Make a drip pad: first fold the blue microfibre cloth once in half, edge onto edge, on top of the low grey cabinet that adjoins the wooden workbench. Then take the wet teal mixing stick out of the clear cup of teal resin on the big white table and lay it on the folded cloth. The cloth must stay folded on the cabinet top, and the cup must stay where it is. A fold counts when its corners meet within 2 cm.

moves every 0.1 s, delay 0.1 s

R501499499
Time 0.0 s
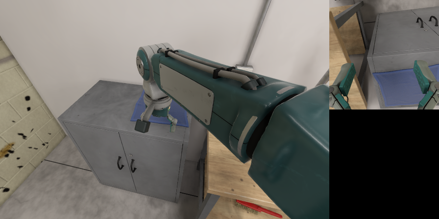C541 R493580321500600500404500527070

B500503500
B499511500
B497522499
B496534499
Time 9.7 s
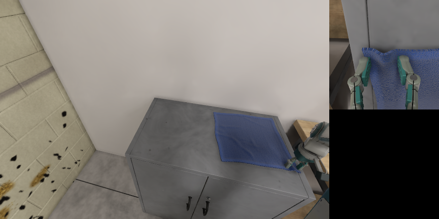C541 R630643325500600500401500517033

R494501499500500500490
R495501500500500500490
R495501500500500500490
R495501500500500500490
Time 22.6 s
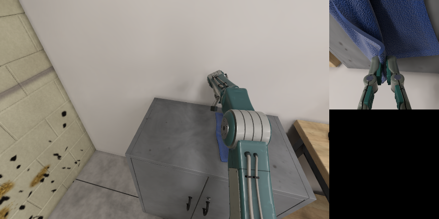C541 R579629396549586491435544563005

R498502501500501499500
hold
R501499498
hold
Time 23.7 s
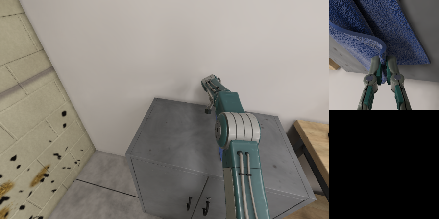C541 R577635397551586490438544565005

R497507501
R499501500501500500525
R499498500
R498495500500500500528
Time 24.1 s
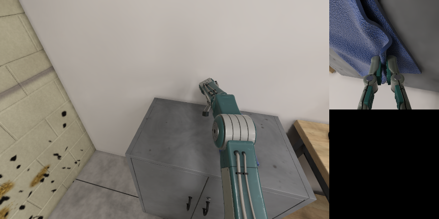C541 R575638398551586490438544564005

R495485502
R492472503500499502525
R495461498500496506500
R502455490500492510500
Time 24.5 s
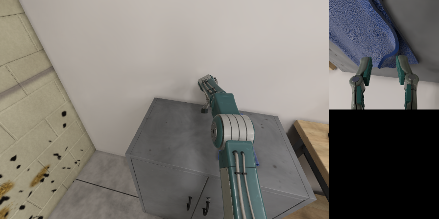C541 R572631400549587491436543563035

R510456478500491512500
R513463467500491512500
R514472457500492510500
R513478451500494508503
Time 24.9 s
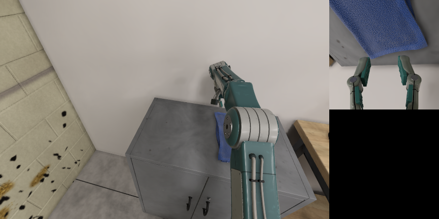C541 R576614389535594496422531554035

R512481449499495507500
R512482448499495506504
R512483448500495506500
R513482449500496507500
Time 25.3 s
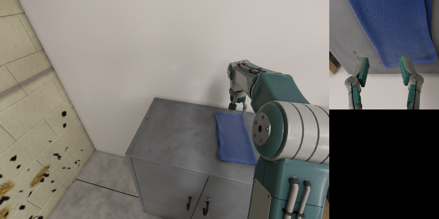C541 R581607368526597499415523547039

R513482449499496507500
R513482449499495506500
R513482449499495506500
R513482449499495506503
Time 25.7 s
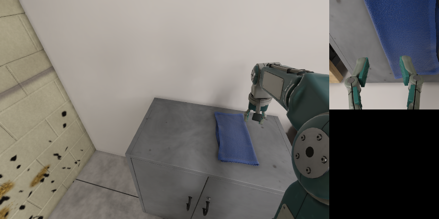C541 R586600346517599500410515541039

R513482448499495507503
R512482449499495507500
R512482449499495506500
R512482451500495506500
